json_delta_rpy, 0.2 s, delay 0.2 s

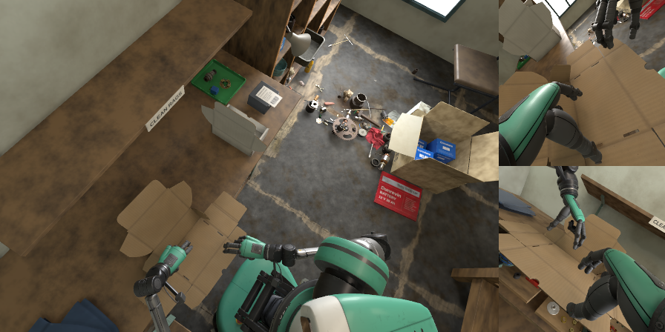R 324 -85 854, 46 28 -85, 82 23 52, 64, tips 15 8 124, 24 86 126, 6 86 125, -10 40 66, -22 39 59. L 481 51 865, 1 0 -100, -4 100 0, 96, tips 15 12 123, 24 -106 124, 7 -106 125, -10 -40 67, -21 -39 60. Base. Camera 352 21 1965, 10 -38 -92, -83 -54 13

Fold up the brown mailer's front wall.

{"right": {"grip": 0.67}, "left": {"position": {"x": -0.9, "y": 0.9, "z": -16.4}}}
